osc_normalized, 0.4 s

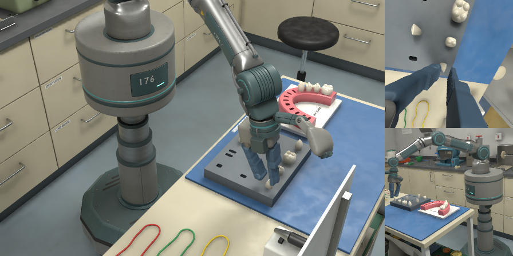R 815 -50 960, 21 9 -97, 91 36 23, 19. Base. Camera 1408 -688 1767, -65 45 -61, 57 82 0

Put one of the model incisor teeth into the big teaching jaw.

[0.003, -0.002, -0.151, 0.000, 0.001, -0.007, 0.58, 0.000, 0.000, 0.000]
